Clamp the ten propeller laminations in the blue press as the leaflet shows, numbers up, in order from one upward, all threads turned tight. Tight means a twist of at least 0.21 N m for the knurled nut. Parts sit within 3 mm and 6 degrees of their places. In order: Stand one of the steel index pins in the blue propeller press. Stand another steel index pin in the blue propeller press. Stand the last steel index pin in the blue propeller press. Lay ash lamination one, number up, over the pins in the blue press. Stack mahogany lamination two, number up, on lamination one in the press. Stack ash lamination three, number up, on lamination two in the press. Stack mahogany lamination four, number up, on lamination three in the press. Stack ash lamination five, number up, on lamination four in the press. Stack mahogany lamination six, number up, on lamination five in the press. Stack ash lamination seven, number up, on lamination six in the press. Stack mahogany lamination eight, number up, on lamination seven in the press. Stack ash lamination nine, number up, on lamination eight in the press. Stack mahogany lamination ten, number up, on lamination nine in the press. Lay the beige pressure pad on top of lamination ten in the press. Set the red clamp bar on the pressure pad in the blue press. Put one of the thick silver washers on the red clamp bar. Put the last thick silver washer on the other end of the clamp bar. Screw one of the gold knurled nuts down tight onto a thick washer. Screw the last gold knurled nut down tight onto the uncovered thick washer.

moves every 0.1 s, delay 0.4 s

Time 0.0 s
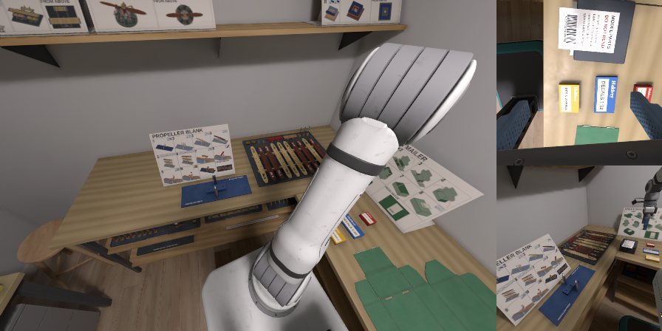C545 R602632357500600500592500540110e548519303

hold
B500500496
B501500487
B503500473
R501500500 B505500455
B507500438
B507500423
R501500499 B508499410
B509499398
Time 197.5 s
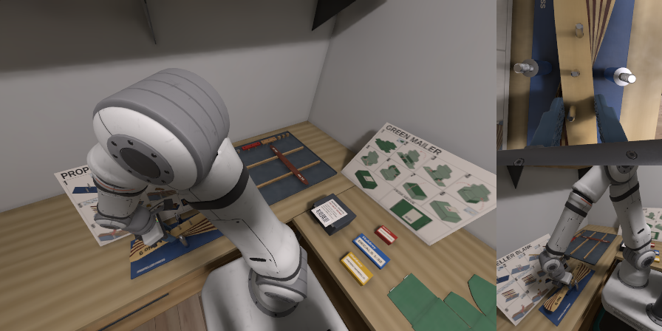C545 R435648314519597515560500420033e485523289

R501499500500501500510
R501499500500501500507
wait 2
R500498500
R500491500
R500481500
R502468502500499501500
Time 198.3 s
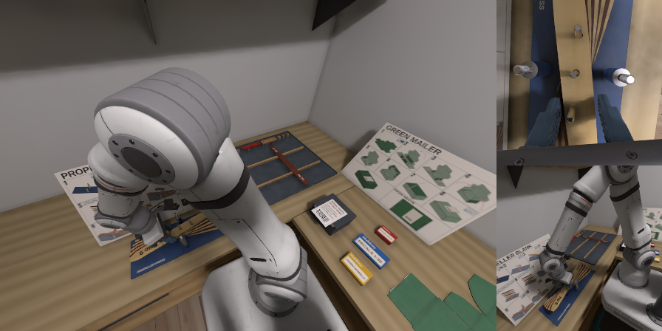C545 R436648314519597514559500419040e485522289

R507462507500497500500
R519467519500493500500
R531478531500488500500
R542491540500484500500
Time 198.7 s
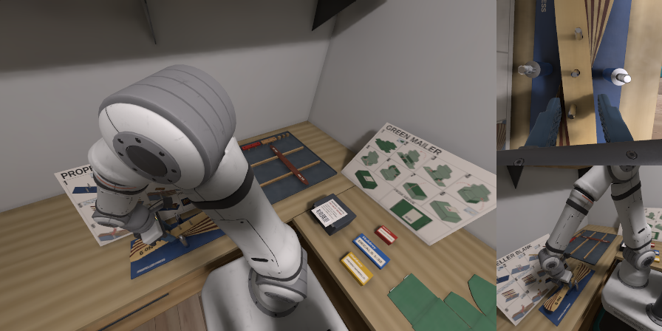C545 R436643314519597514559500419040e491520288

R548499544500482499500
R550505546500482499500
R551506547500482500500
R552505546501482500500
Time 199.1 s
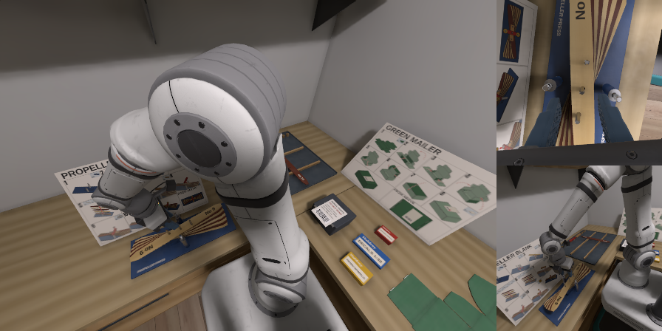C545 R447631325516597517571501429040e505516287

R553504545501482500500
R553503545501482499500
R554502544501483499500
R554503543501483499500
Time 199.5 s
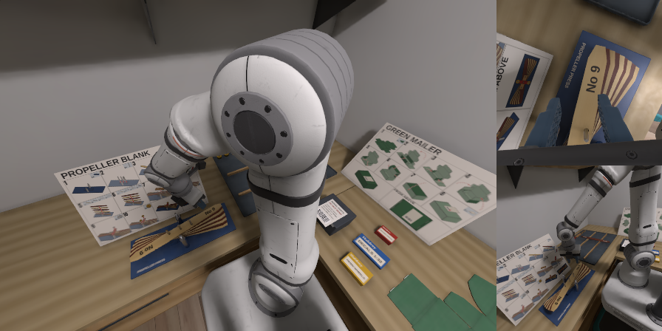C545 R467633343511597520586501449040e515515287

R555504542501483500500
R555505542500483500500
R556505542500483499500
R556506541501483499500
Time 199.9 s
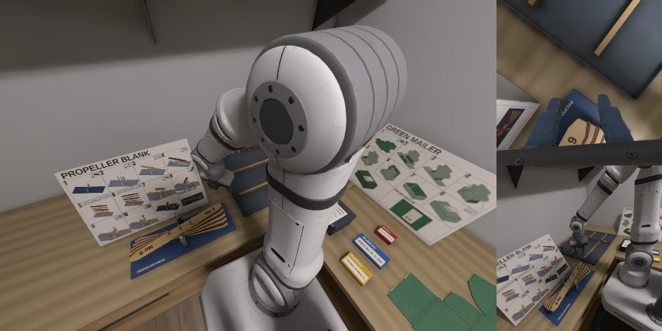C545 R486634358507597522595500468040e520514288

R556506541501483499500
R557505539501483500500
R558504539501483500500
R559503538501483500500
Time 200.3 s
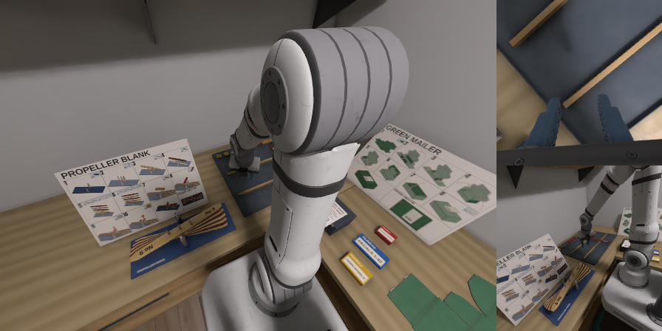C545 R508636374502597523600500491040e522515296

R559503538500484499500
R558505538500484499500
R557509536501484499500
R550517531501486500500
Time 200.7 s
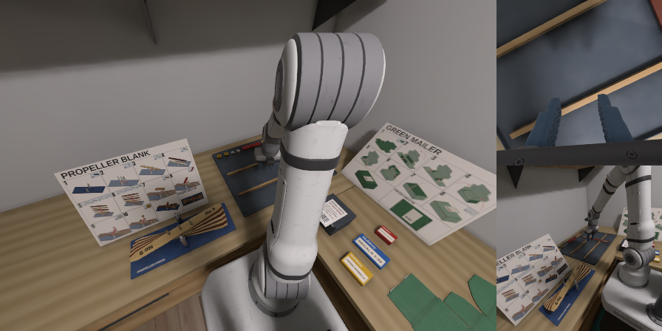C545 R531637390495597524599501515040e528518309

R541525524501489500500
R524528515500493499500
R511524507
R501514501
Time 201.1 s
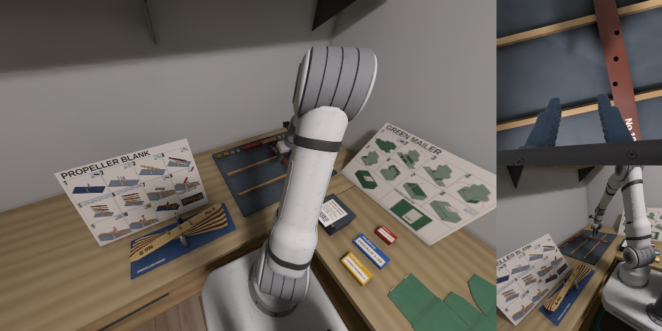C545 R556641405490597522592500539040e539525324

hold
R500501500
hold
R500500500
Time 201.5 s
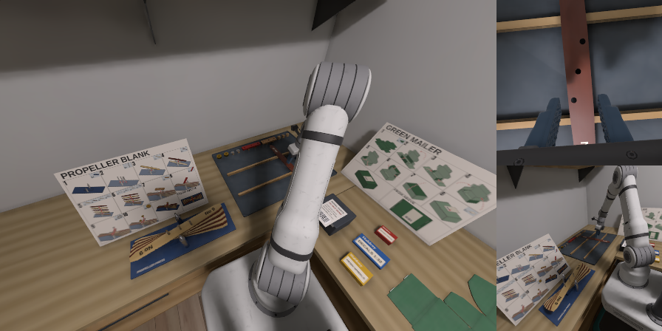C545 R562650409489597521589500545040e544531332

R500502500
R500506499
R500512499
R500514500
R500514500
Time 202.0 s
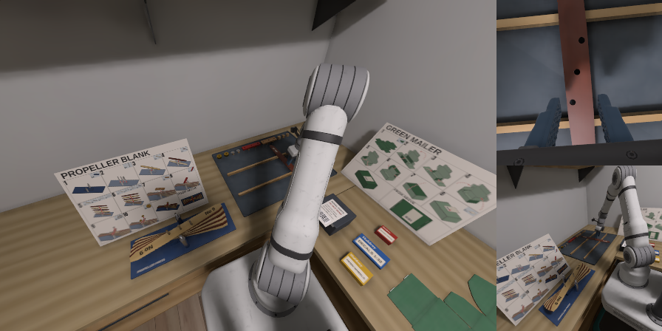C545 R562650409490597521590500544040e544531332

R500512500
R500509500
R500505500
hold
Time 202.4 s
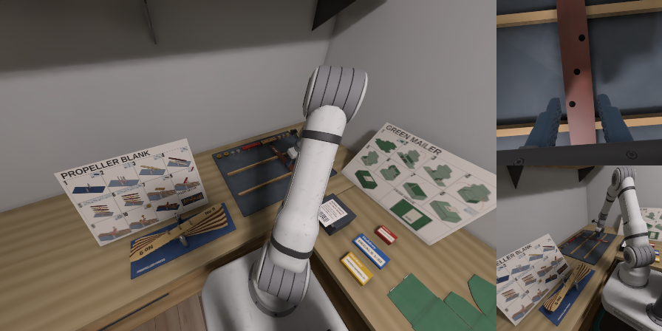C545 R562656409490597521590500544040e545533335

R500501500
R500500500500500501460
hold
R501500499500500500500
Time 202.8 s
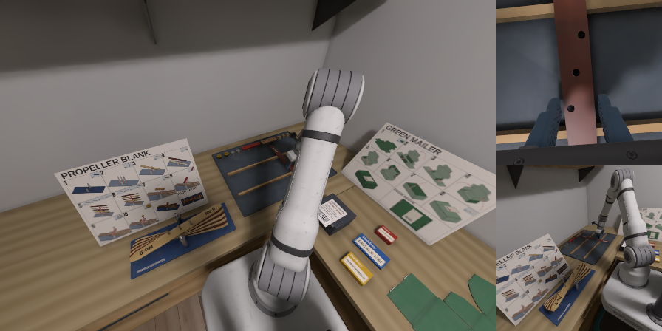C545 R562658409490597521590500544040e546534336

R500500499
hold
hold
hold
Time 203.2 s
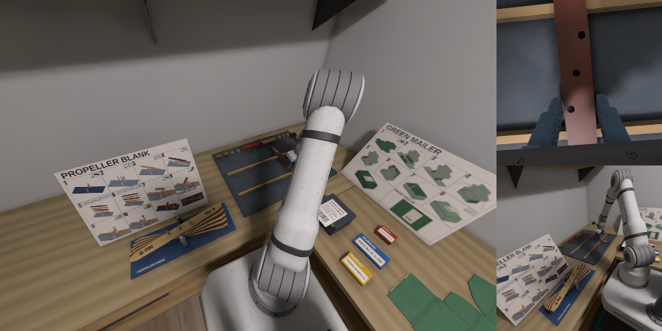C545 R562658409489597521590500544033e546534336

R500491500
R499482499
R491473494500503500500
R479471487500506500500
R464475477500510500500
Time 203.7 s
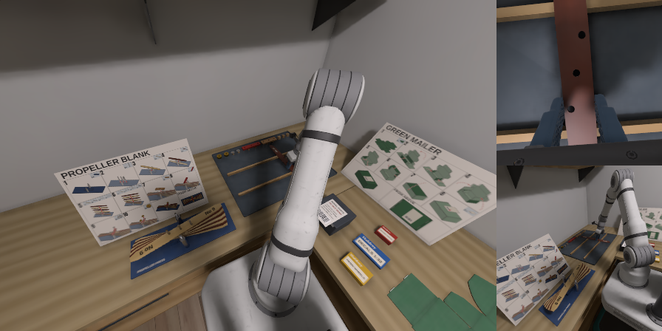C545 R562658409489597521590500544033e546534336

R453481469500514500500
R447488465500516500500
R445491465500516500500
R445493465499516501500
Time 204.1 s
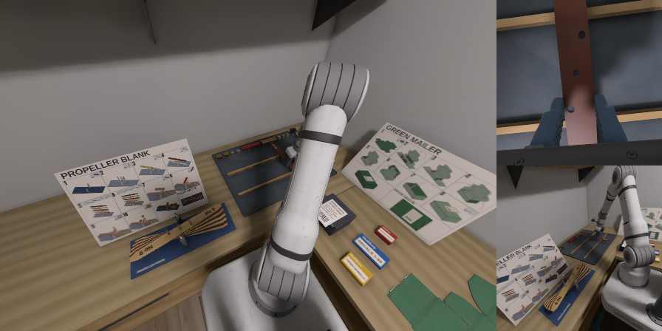C545 R557648405491597522592500539033e539526326

R445492465499517501500
R445491464500517501500
R445491464500517500500
R446490464500516500500
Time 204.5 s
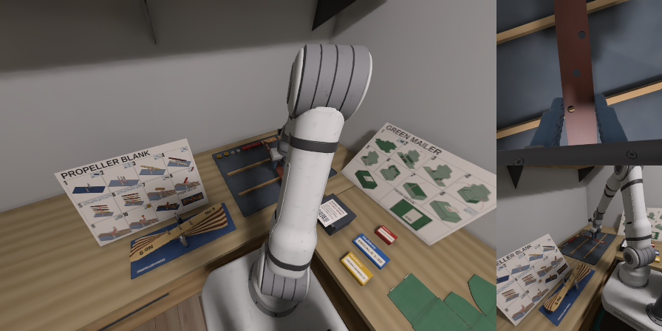C545 R536643392496597524598499519033e528519312

R446490465499516501500
R446491463499516501500
R446492462499516501500
R447492461500516501500
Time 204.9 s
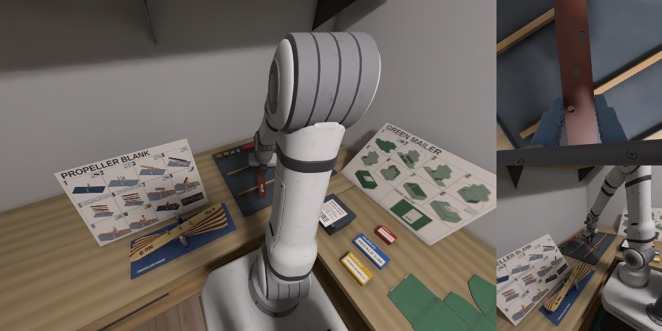C545 R511639376503597525600499493033e521515298

R448493460500516501500
R449493458499516500500
R449493458499516500500
R449493457499516501500
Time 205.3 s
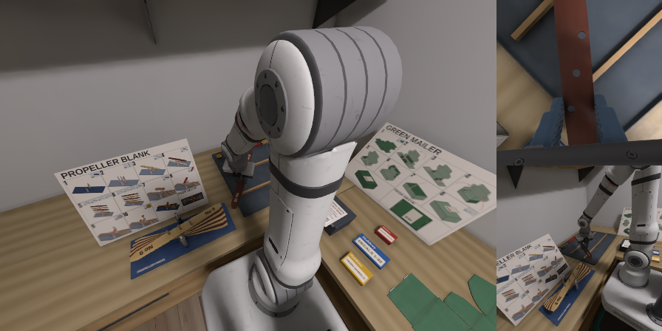C545 R492636363507597524596500474033e519514289

R450493456499516501500
R450492456499515500500
R450491456499515500500
R450492455499515500500
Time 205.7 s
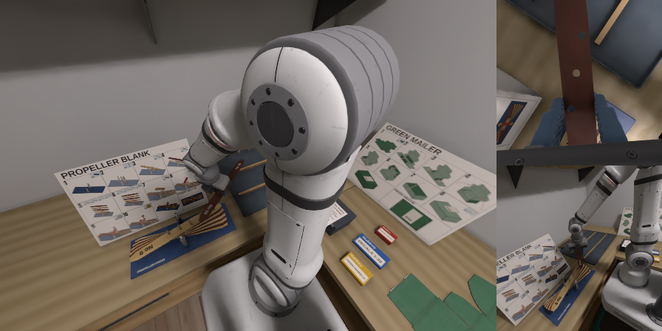C545 R472633346512597522588500453033e516514287

R451495455499515501500
R458504461499513500500
R467512469499510500500
R479518482499506500500
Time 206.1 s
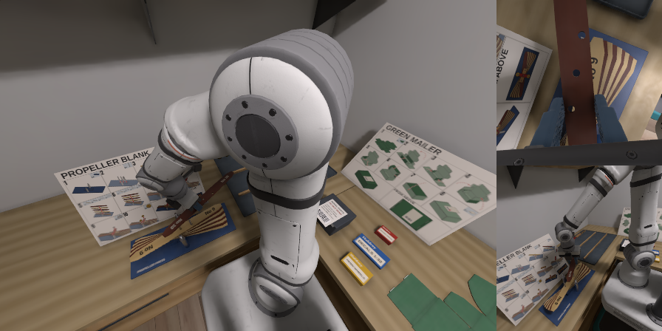C545 R452630329516597519577500436033e508515287

R490519491500503501500
R497513498
R500505500
hold
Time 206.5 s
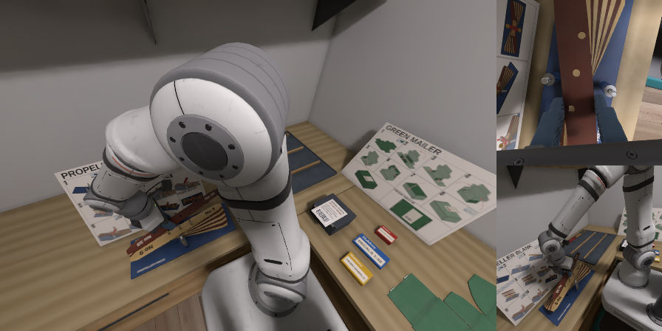C545 R437632314518597516565500424033e496518286

R500500500
hold
R500501500
R500503501
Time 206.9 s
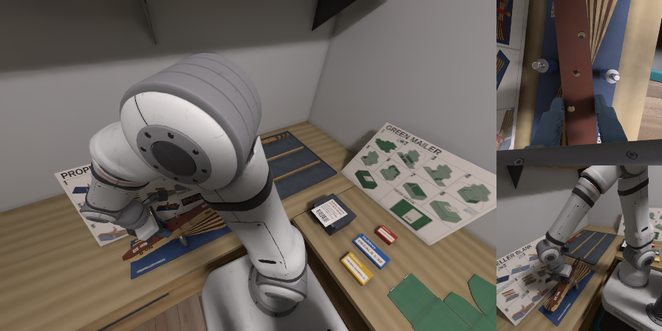C545 R436637313518597516564501423033e494519287

R501505501
R501506501
R501506500
R500506500
R499506500
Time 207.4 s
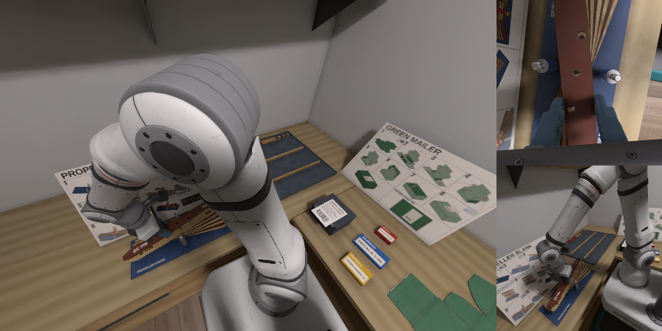C545 R436638314518597516564501423033e493519287

R500505500
R500505500499500500500
R500506500
R500506500
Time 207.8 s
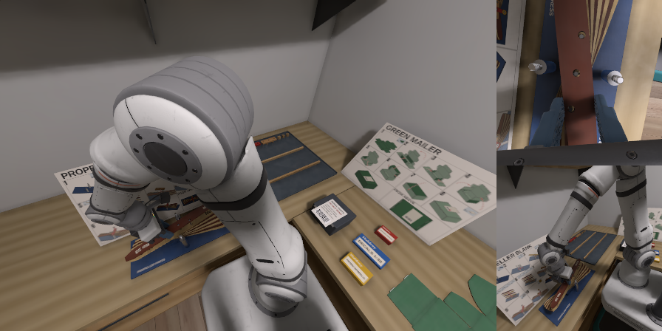C545 R436640314518597516564501423033e491520288

R500506500
R500505500
R500506500
R500506500
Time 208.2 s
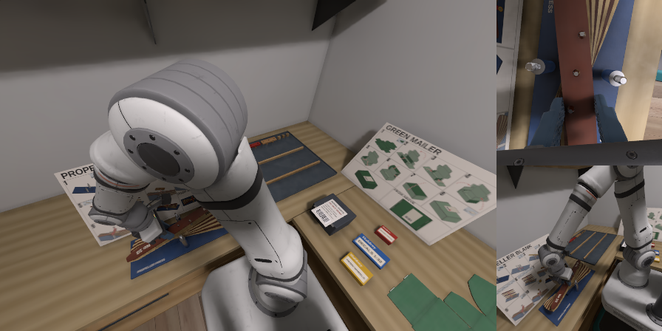C545 R436643314518597515564500423033e490520288

R500506500
R500506500
R500506500
R500504500
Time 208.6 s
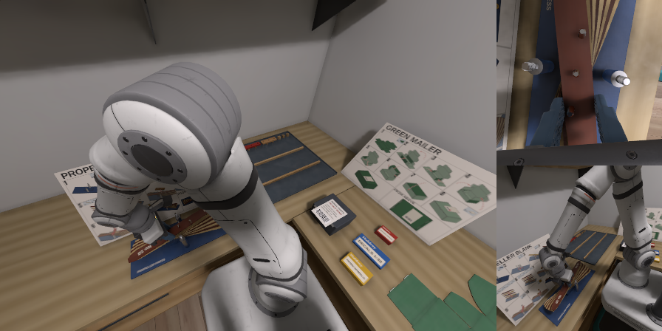C545 R436645314518597515564500423033e488521289

hold
R500500500
hold
hold
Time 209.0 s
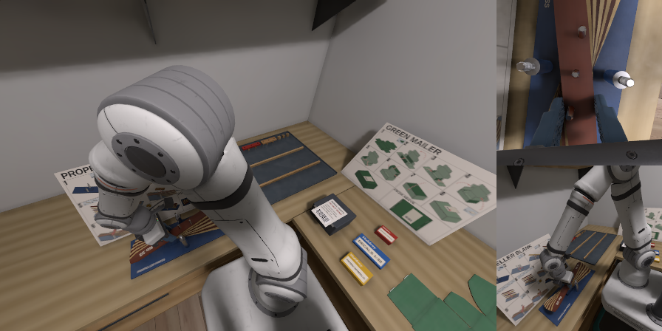C545 R436647314518597515564500423033e486522289

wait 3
R500499500
R500499500500500500510
R500499500500500500507
hold
hold
R500498500
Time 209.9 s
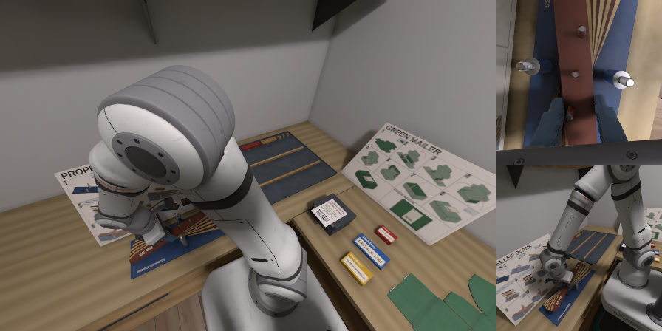C545 R436647314518597515564500423034e487522289

R500491500
R501482500
R503473503
R506469509500501500500
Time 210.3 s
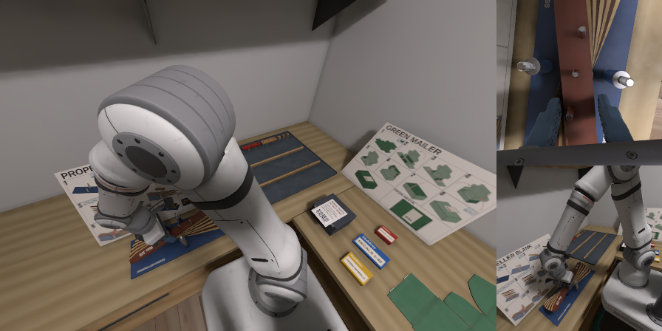C545 R436646314518597515564500423040e487522289

R515473523
R524481538500502501500
R532491549499502501500
R536497554499503501500
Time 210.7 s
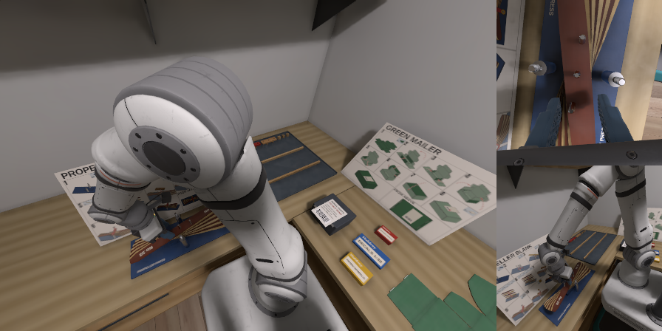C545 R437637315518597515564500423040e494519288

R537502556499503500500
R537504557500503500500
R537504556500502501500
R537504556500502501500
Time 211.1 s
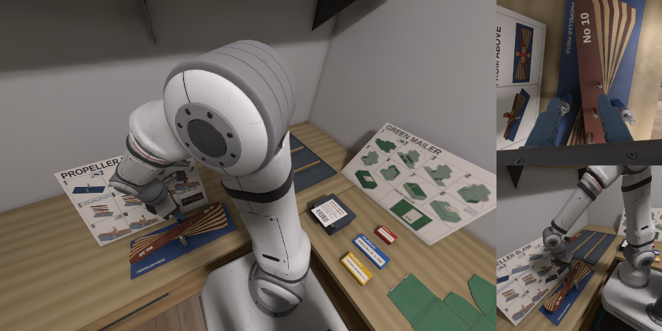C545 R448632333517598513562500421040e503517291

R537503557500502501500
R537504557500502500500
R537503557500502500500
R537503556500503501500
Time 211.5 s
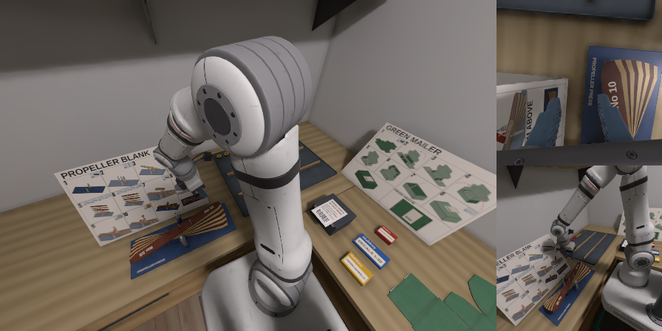C545 R463633355516598512559500419040e506517298

R536503557
R537504557500502500500
R537505557500502500500
R537506557500503501500
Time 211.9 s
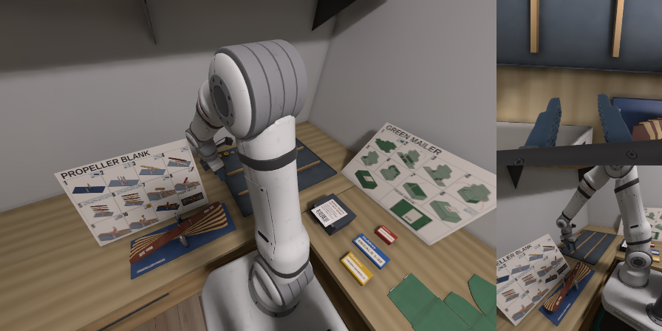C545 R480635380515598510556500417040e507520308

R536506558
R536506557500502500500
R536506557500502500500
R537506557500503501500
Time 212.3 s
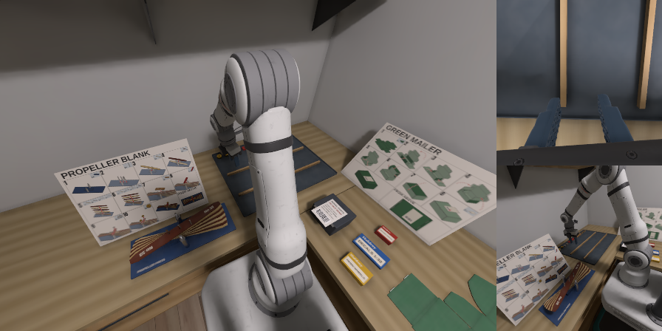C545 R493636400514599509553500415040e510525322

R537505557500503501500
R536504557500502501500
R536503557500502501500
R536504557500502501500
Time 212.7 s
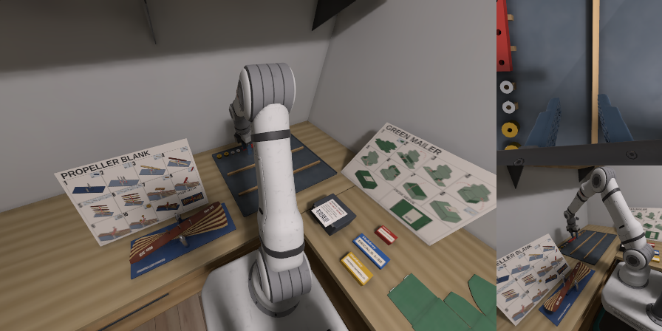C545 R510639425513599507550500413040e514534338

R536505556500502501500
R535508555500502501500
R532514549500502501500
R526521540500502500500
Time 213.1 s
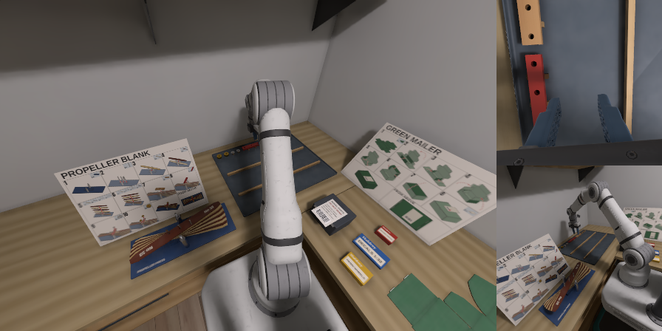C545 R523640445512599506548500412040e520548355

R516524525
R507521511
R502512503501500500500
hold
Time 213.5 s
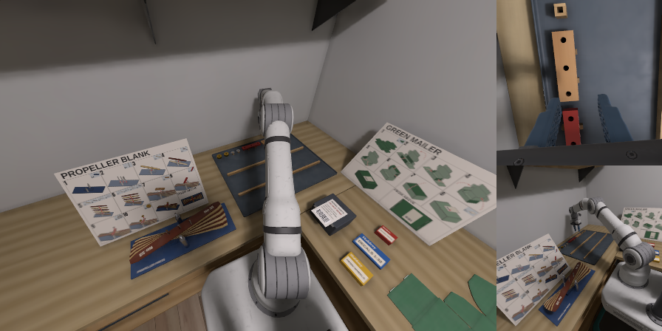C545 R535645464511599505545499411040e527571370

hold
hold
hold
R499500500
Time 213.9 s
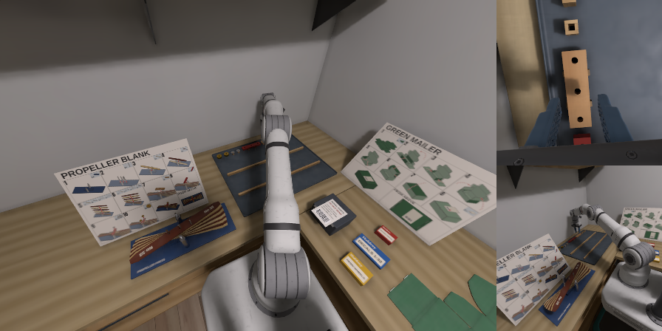C545 R538651467511599505545500411040e528577373

hold
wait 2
R500505500
R500511501
R500516502
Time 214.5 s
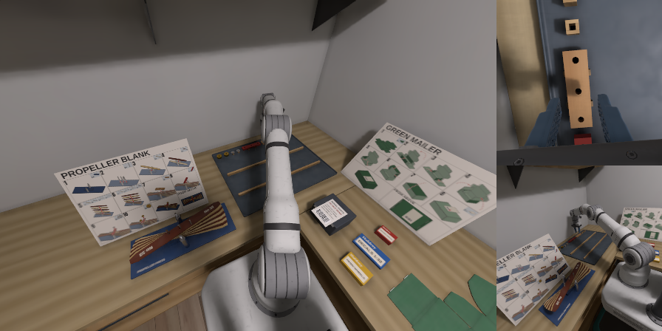C545 R537651467511599505545500411040e528577372

R501516502
R501514500
R500511499
R500507500
R500504500
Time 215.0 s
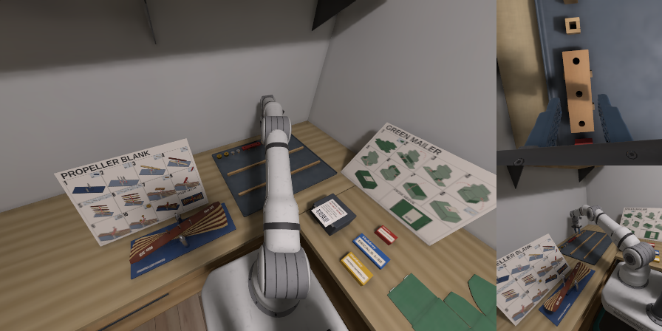C545 R537656468511599505545500411040e528580374

R500502500
hold
hold
R500500500500500500460
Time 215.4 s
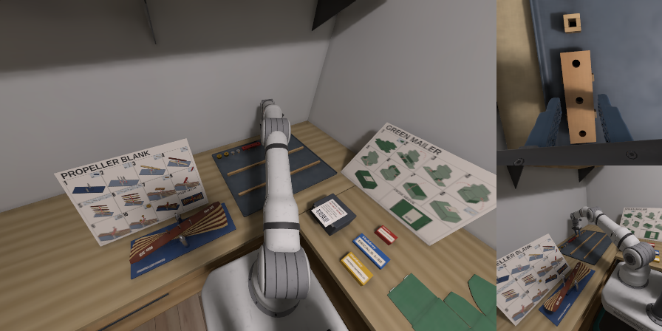C545 R537659468511599505545500411040e528581374

hold
hold
hold
hold
hold
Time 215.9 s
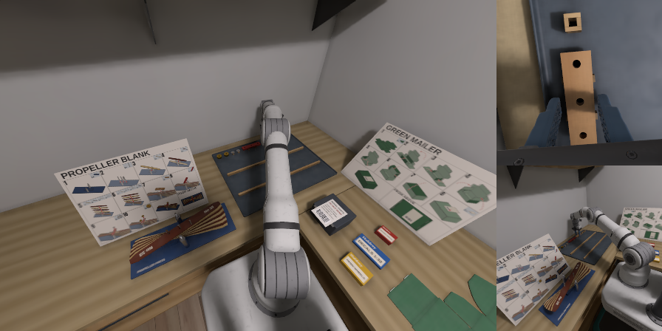C545 R537660468511599505545500411038e528581374

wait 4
R501499499
hold
R501499500
hold
hold
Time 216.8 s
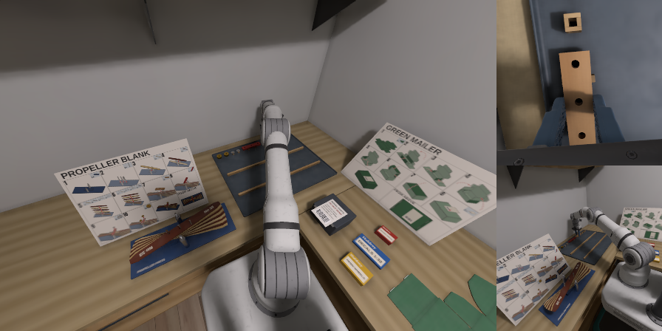C545 R537660468511599505545500411029e528581374

hold
R500491499
R499481498
R494472489
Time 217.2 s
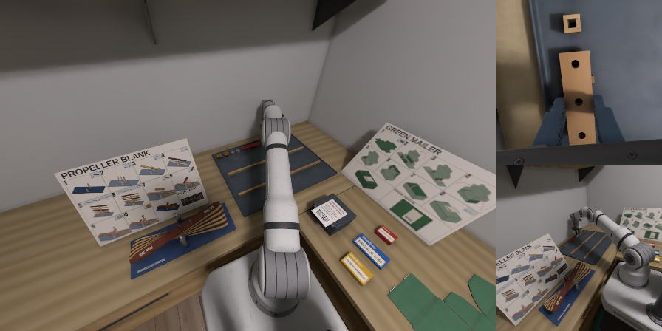C545 R538660468511599505545500411029e528581374

R486470477
R477473462
R470479451
R466486444
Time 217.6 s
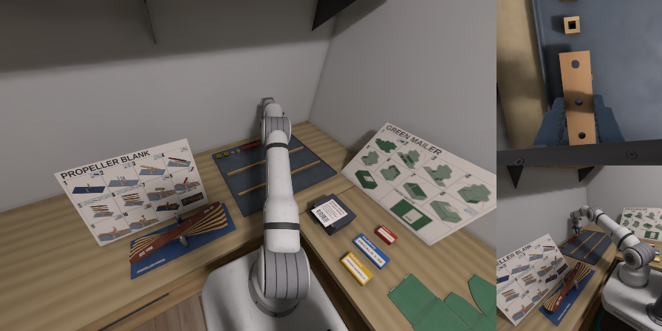C545 R536652465511599505545500411029e527576372

R465490442
R465492442
R465493442
R465492442
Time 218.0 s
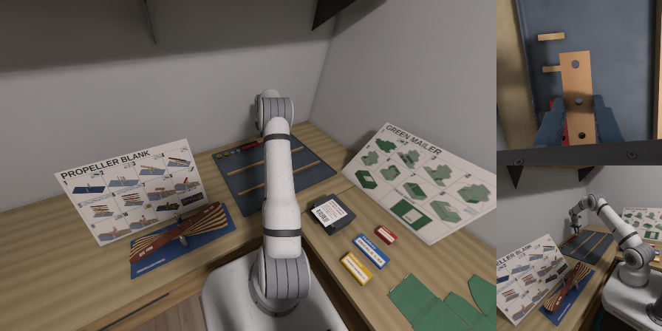C545 R526645449511599506545500411029e522553359

R465491442
R465490443
R465490443
R465490443
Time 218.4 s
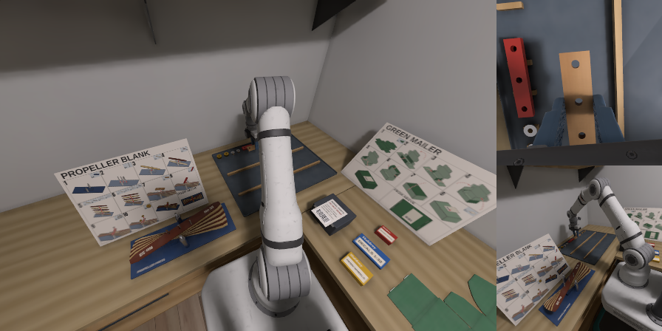C545 R510642423511599506545500411029e516537343

R464491443
R464492443
R464492443
R464492443
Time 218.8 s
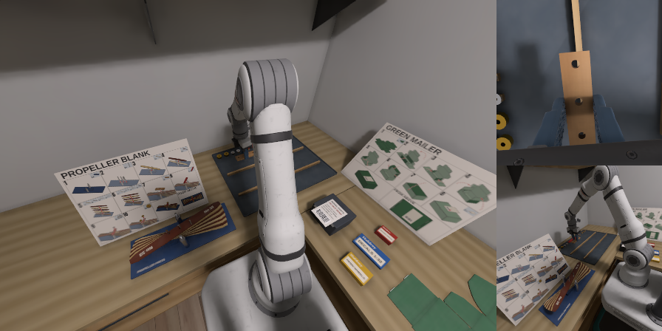C545 R498638403511599506545501411029e512526326

R463493443
R463494444
R463493444
R463493444
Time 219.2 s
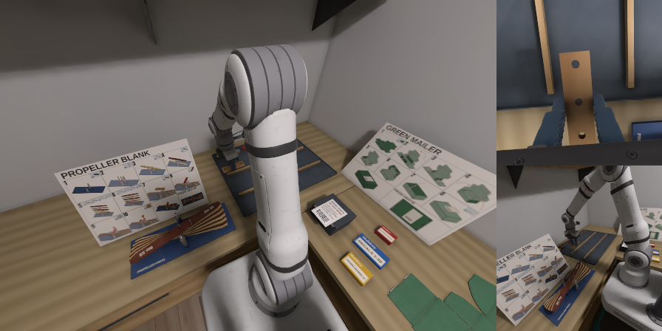C545 R483635380511599506545501411029e509520310

R462492444
R461492444
R461492444
R461494444
